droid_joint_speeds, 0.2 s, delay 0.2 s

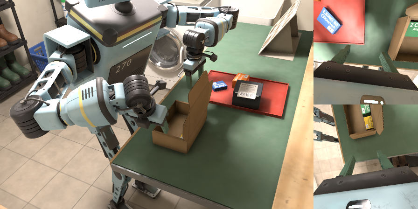R joints 107 62 -71 107 112 -90 -57, 452 -262 1036, -10 41 -91, 97 22 0, 65. L joints 107 45 -88 138 85 -96 95, 326 172 942, 1 7 -100, 3 -100 -7, 87. Torso joints 433. Base. Camera 942 -813 1662, -53 61 -59, 78 63 -5

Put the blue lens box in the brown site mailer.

[0.00, 0.00, 0.00, 0.00, 0.00, 0.00, -0.01, 0.41, -0.18, 1.09, 0.20, 0.00, -0.12, 0.52, -2.03, 0.21, 0.000, 0.000, 0.000, 0.00]
